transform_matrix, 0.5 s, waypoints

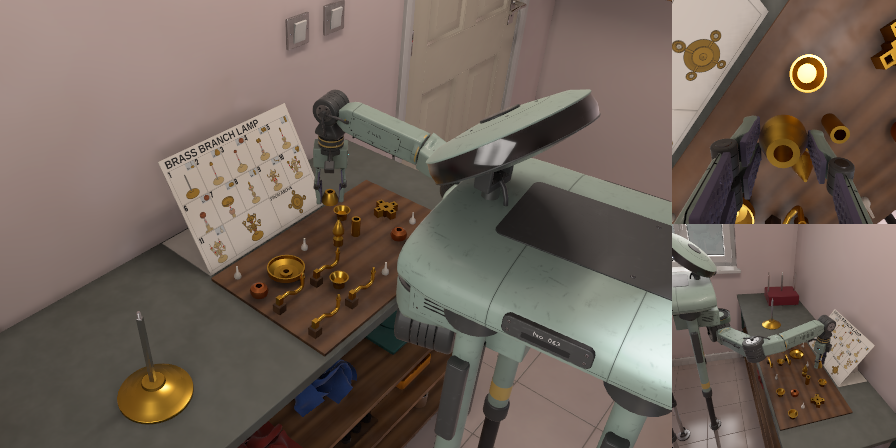R 690 -335 943, 0 0 -100, -84 -53 0, 42. Base. Camera -133 840 1903, 45 -67 -59, -82 -57 2
matrix: 0.535 -0.845 0.001 0.690 -0.845 -0.535 -0.003 -0.335 0.003 0.001 -1.000 0.943; gripper: 0.042
base: 0.000 0.000 0.000

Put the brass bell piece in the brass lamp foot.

matrix: 0.572 -0.820 0.002 0.681 -0.820 -0.572 0.005 -0.137 -0.003 -0.005 -1.000 1.010; gripper: 0.038
